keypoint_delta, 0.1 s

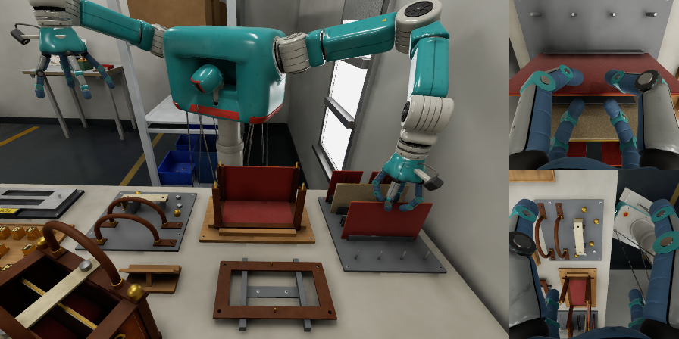R -420 145 586, 0 100 -1, 71 0 71, 126, tips 0 -73 123, 72 0 123, 0 72 123, -72 0 123. L 339 357 441, 0 100 -5, -70 -4 -71, 35, tips 0 24 123, 24 0 123, 0 -24 123, -24 0 123. Base. Camera 1306, 1 53 85, 100 -3 0

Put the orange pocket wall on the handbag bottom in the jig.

R500500500t500500500i500500500m500500500r500500500 L500508500497500497503501504t500501500i501500500m500500500r500500500 B500500500
